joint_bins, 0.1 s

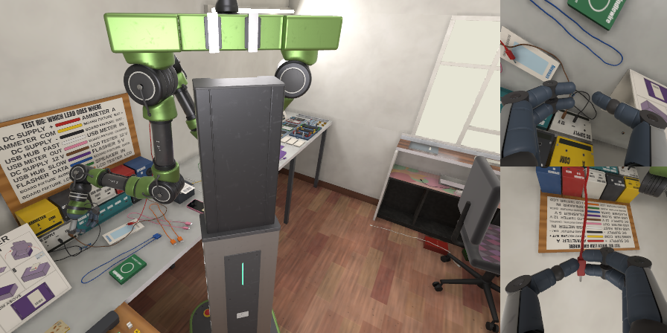R joints -69 36 119 -49 -102 -95, 384 301 1449, 40 69 -60, -86 51 0, 4, tips 0 -14 128, 12 7 131, -12 7 131. L joints 66 -4 101 -40 -94 -96, 164 577 971, 0 0 -100, -89 45 0, 21, tips 0 20 129, 12 -19 131, -12 -19 130. Torso joints 826. Base. Camera -778 130 1757, 84 -20 -50, -23 -97 2

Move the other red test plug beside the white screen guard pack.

129 120 132 127 129 128 0 128 128 128 128 128 128 128 128 128 128 128 128 128 128 128 43 128 128 128 128 128 128 128 128 128 128 128 128 128
